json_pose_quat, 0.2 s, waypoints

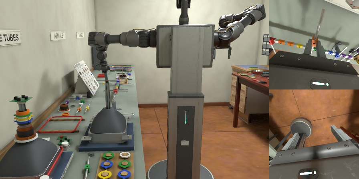R 397 -358 313, 0 -1 -100, 11 -99 1, 110. L 418 591 131, 2 -15 -99, 99 13 0, 17. Base. Camera -1587 219 516, 97 6 -23, 6 -100 -2
{"right": {"position": [0.397, -0.358, 0.313], "rotation": [0.003, 0.998, 0.057, 0.000], "gripper": 0.110}, "left": {"position": [0.418, 0.591, 0.131], "rotation": [0.058, 0.658, 0.749, -0.051], "gripper": 0.017}, "base": [0.000, 0.000, 0.000]}

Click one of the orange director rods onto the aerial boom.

{"right": {"position": [0.398, -0.358, 0.313]}, "left": {"position": [0.379, 0.551, 0.133], "rotation": [0.060, 0.664, 0.743, -0.056], "gripper": 0.000}, "base": [0.000, 0.000, 0.001]}
